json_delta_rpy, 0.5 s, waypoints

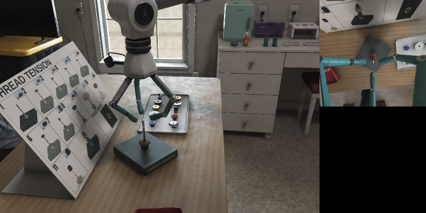R 569 -42 101, 0 0 -100, -48 -88 0, 38, tips 0 -26 168, 22 13 168, -22 12 168. Base. Camera 300 582 494, 30 -84 -45, -95 -32 -3

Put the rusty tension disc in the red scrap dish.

{"arm": {"position": {"x": 0.5, "y": 0.4, "z": -80.5}, "thumb": {"thumb_x": 0.0, "thumb_y": -0.2, "thumb_z": 0.1}, "index": {"index_x": -0.1, "index_y": 0.0, "index_z": 0.1}, "middle": {"middle_x": -0.1, "middle_y": 0.2, "middle_z": 0.1}}, "base": {"forward": 0.0, "left": 0.1, "turn_left": 0.0}}
